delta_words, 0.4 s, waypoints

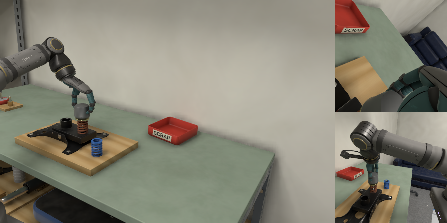R -263 347 935, 0 100 0, 94 0 -35, 42, tips 13 11 105, 18 65 106, 3 65 106. Base. Camera 493, 2 34 94, 100 -7 0

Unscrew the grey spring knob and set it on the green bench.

R down 1 ccw 20 close 17t502524494i499484496m501492498 B500500500
